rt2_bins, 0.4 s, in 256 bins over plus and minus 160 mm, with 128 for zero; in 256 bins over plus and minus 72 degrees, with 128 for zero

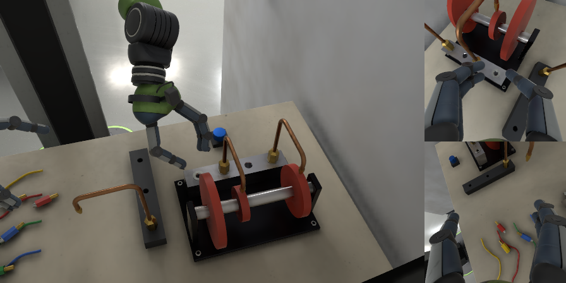R 522 -38 141, 26 63 -73, 87 -48 -11, 126, tips 0 -75 146, 12 74 147, -12 74 147. L 590 239 113, 62 32 -72, 32 -94 -13, 36, tips 0 27 145, 12 -26 146, -12 -26 146. Base. Camera 1001 100 658, -59 26 -76, 40 92 1

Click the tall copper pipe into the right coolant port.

0 128 128 128 128 128 128 0 128 128 128 128 128 128 128 128 128 136 97 121 124 126 84 183 128 128 128 128 128 128 128 128 128 128 128 128
